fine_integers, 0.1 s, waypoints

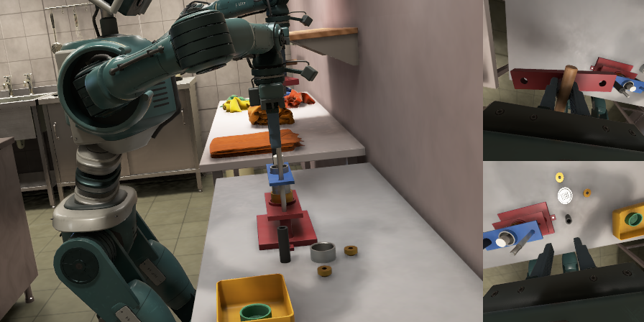R 373 -163 264, 0 0 -100, 0 -100 0, 38. L 433 295 369, -1 0 -100, -1 -100 0, 22. Base. Camera 320 -1335 496, -2 97 -22, 99 -1 -11
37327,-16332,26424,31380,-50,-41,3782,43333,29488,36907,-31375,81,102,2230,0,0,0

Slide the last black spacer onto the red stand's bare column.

37404,-18650,21971,31357,-200,-10,3782,43329,29556,37033,-31366,81,95,0,33,33,-4
